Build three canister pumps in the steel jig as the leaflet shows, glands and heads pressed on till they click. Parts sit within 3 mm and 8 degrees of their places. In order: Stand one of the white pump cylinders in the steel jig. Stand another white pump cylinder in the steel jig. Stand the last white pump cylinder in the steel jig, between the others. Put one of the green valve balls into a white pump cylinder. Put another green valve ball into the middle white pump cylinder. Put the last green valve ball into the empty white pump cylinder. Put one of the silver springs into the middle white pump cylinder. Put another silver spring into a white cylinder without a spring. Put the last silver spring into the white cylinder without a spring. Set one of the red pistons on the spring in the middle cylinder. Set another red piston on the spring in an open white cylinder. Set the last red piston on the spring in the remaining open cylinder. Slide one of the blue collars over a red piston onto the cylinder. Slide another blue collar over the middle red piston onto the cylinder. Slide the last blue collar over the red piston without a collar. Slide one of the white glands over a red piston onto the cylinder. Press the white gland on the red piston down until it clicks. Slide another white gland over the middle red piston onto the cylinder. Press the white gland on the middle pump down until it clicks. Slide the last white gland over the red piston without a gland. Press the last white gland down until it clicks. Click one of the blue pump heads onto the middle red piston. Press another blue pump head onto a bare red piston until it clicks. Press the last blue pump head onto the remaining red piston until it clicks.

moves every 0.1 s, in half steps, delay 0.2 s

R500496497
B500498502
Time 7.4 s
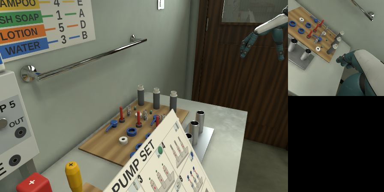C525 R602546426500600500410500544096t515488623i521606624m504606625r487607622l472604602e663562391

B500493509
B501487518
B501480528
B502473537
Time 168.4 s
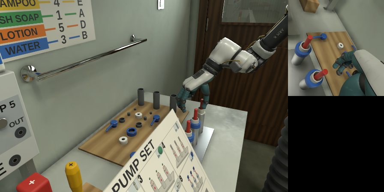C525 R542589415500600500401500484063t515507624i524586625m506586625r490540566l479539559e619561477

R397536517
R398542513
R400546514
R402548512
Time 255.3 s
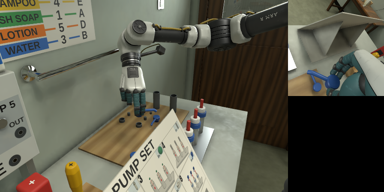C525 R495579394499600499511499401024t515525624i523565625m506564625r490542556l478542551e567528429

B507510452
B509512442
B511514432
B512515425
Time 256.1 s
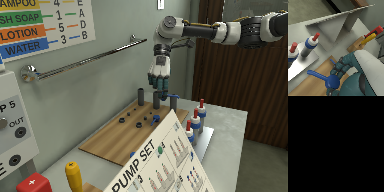C525 R519579424499600500479499402024t515525624i523565625m506564625r490542556l478541551e596528435

B513515425
B511514431
B509512439
B508510450
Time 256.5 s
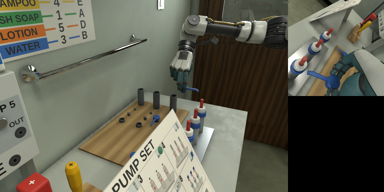C525 R541579439499600500458499409024t514525624i523565625m506564625r490543556l478542551e619528433

B506508461
B504505473
B502503487
hold
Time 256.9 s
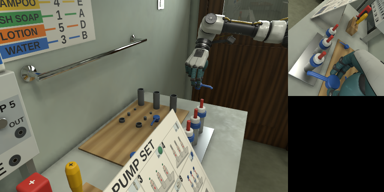C525 R556579447499600500446499416024t514526624i523565625m506565625r490543556l478542551e634528429

Rt503521494
hold
hold
R497494485
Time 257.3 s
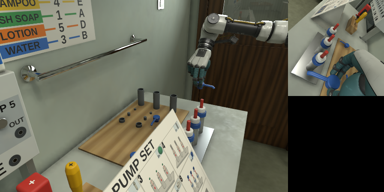C525 R557579447499600500445499416024t514526624i523565625m506564625r490543556l478542551e636528428

R492492469500500497500
R485490445
R478488425
R471486405
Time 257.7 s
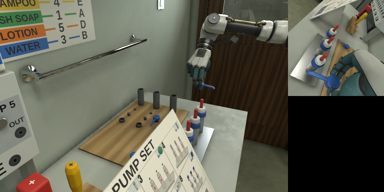C525 R556579444500600500445500416024t514525624i523565625m506564625r490543556l478542551e636528428

R467486393
R465490387
R465494387
R470500401
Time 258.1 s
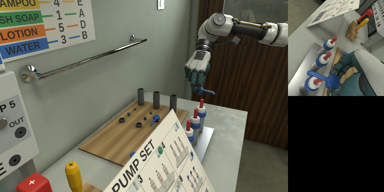C525 R550577425500600500445501416024t514525624i523565625m506564625r490543556l478542551e637531427

R474506423
R484510450498500501500
R493510473
R499506491t504521494
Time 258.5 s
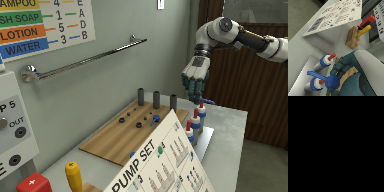C525 R545578407500600500445500416024t514525624i523565625m506564625r490543556l478542551e633544419

hold
hold
hold
R500498497502504499500
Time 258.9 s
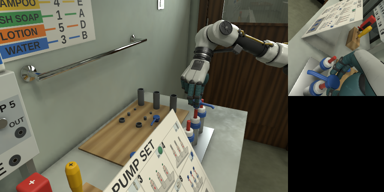C525 R544579406500600499445499416024t515525624i523565625m506564625r490543556l478542551e631548417

R502500496503506500500
R502504496
R500506497
R499508498
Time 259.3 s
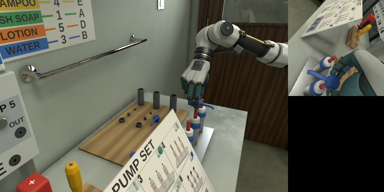C525 R544579406500600501443500418024t515525624i523565625m506564625r490543556l478542551e632548417

R499508498
R500510497
R500510497
R500514497
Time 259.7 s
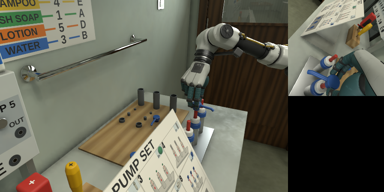C525 R544581406500600501443500418024t515525624i523565625m506564625r490543556l478542551e632549416

R502516499
R502516499
R500516500
R500518500
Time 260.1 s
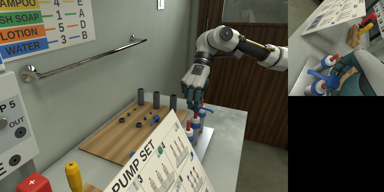C525 R544583405499600501443500418024t515525624i523565625m506564625r490543556l478542551e632550415

R500520500
Rt502521494i499488497m500492497
hold
R502504499
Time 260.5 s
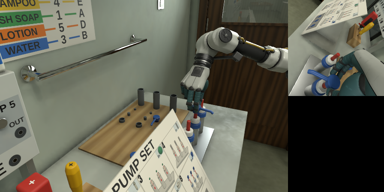C525 R544585405499600501443500418024t515525624i523565625m506564625r490543556l478542551e632551414

R502496499
R502496499
R502496499
R500496497
hold
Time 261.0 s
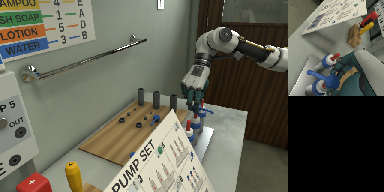C525 R544584406500600501443500418024t515525624i524565626m506564625r490543556l478542551e632551414

hold
hold
Rt501514497i498492498m500494498
Rt500503500i500498500m500499500
Rt500498500i500502500m500501500
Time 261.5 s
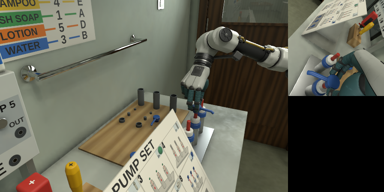C525 R544584406500600501443500418024t515525624i524565626m506564625r490543556l478542551e632551414

Rt500497500i500504500m500504500
Rt500494500i500509500m500508500r500500501l500500501
Rt501486500i500516500m500516500r500500503l500500503
Rt501490500i500512500m500513500r500497505l500499503
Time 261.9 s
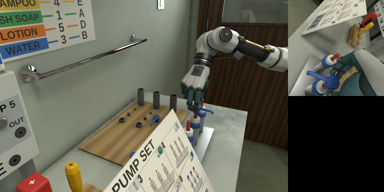C525 R544584406500600501443500418029t514523624i524567626m506566625r490543556l478542551e632551414

Rt500495500m500508500r500498506l501498506
Rr500499503l500499503
Rt500501500r500500502l500500503
R500492497500502500500r500500502l500500502
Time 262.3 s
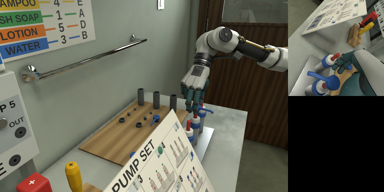C525 R544584406500600501443500418054t515512624i524581626m506581625r490540561l478540555e632551414

R500480497499504498500r500499503
R492468496499508498500r500500502
R473456490500512500500r500500502l500500501
R450458482500514500500
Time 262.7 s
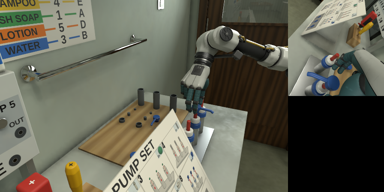C525 R544583406500600500442500419053t515513624i524581626m506581625r490540564l478540558e633550415

R423482472500514500500
R405514465500514500500l501499501
R399538462500514500500
R401548463502512499500
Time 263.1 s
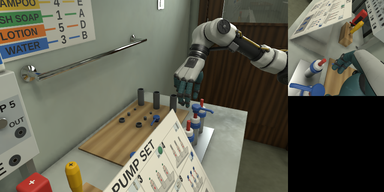C525 R536576403500600500435500424053t515513624i524581626m506581625r490540566l478540559e622556409

R404558463503512500500
R407564464503514500500
R414568466501514502500
R416572469501514502500
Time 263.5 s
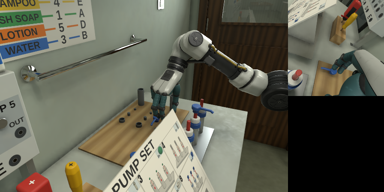C525 R516586396501600499429500430053t515513624i524581626m506581625r490540566l479539560e599565388

R419578470504514502500
R427580474504514502500
R442576478502512503500
R461564486501512502500
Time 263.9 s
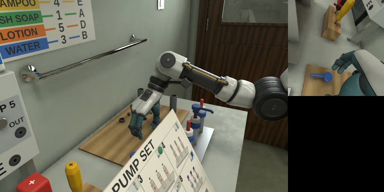C525 R499600390501600499422500437053t515513624i524581626m506581625r490540566l479539560e586563375

R480544492
R493526497501506502500
R500510500
R502502499501502502500
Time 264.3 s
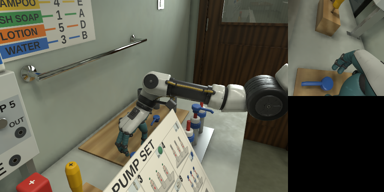C525 R489613387501600499418501443053t515513624i524581626m506581625r490540566l479539560e579559370

hold
hold
hold
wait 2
R503496500
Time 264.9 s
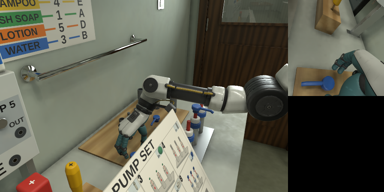C525 R489615387500600500417500444053t515513624i524581626m506581625r490540566l479539560e579559370

hold
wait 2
R502504496t500505500i499495500m500495500
R503512493503500500500
R503518493t500505500i500494500m500495500
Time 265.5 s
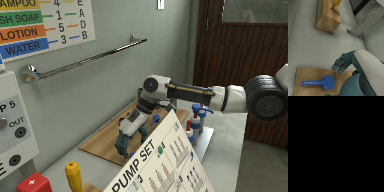C525 R489615387500600500417500444053t515513624i524581626m506581625r490540566l479539560e579559370

R502516496t500504500i500494500m500495500
R503512498t500504500i500494500m500495500
R500508497t500504500i500493500m500495500
R500502497t500504500i500493500m500495500
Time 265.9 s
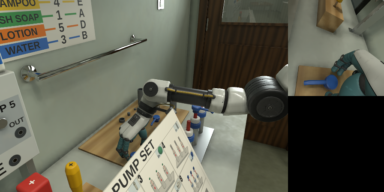C525 R490618386500600501417501444042t515518625i524575626m506575625r490540566l479539560e579560369

Rt500504500i500493500m500495500
Rt500505500i500493499m500495500
Rt499500500i500497499m500495500
Rm500495500
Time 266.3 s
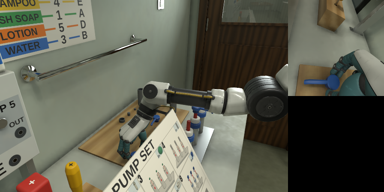C525 R489620386500600501417500444030t515522625i524566626m506569625r490540566l479539560e579559369

Rm500495500
Rt501504500m500499500
R503490498t501513497i499496499m500497498r500500499l500500499
R506478498498500501500t502521495i499492498m500494497r500500497l500500497
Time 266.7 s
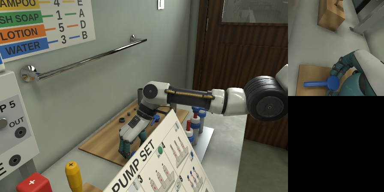C525 R489620386500600501417500444028t514521625i524564625m506564626r490540566l479539560e579560369

R514458499t502524493i498489497m499490496l501500497
R527440500t502522494m499489496r500500497
R544424500500502500500i498487496r500500497l501501497
R560416498m500489495
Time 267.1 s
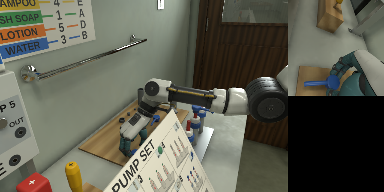C525 R490616386500600500417500444025t515525624i524565625m506564625r490540563l479539557e581561369

R572412500499502498500r500500497
R576414499499502498500r500500497l500500498
R580414501
R583418499t502522494m500490496r500501498l500500498
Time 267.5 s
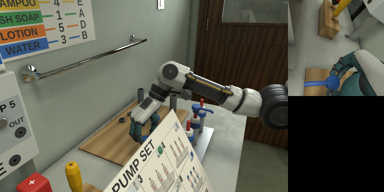C525 R501601386499600500417499445024t514524624i524564625m506563625r491540560l479540555e591567371

R586422500499502498500
R592428500
R589442500r499501499l500501499
R580466499
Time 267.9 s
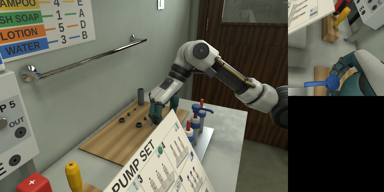C525 R517585387499600500416499446024t514524624i524564625m506563625r491541558l479540553e603571377

R558490498
R530506498499502498500r500501499l500501499
R509510499
hold
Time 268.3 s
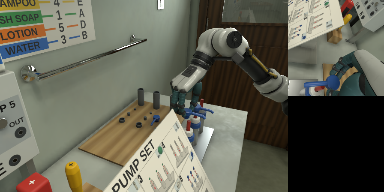C525 R533578387499600500415499447024t514524624i524564625m507563625r490541557l479541552e619570389

hold
hold
hold
R502498496
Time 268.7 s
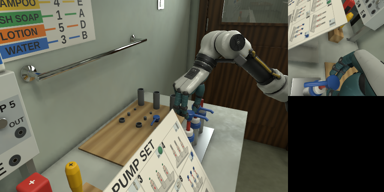C525 R534580387500600500415500447024t514524624i524564625m507563625r490542556l478542551e621570390

R502500496502502499500
R501502494
R501504494500502500500
R500504497
R502506499
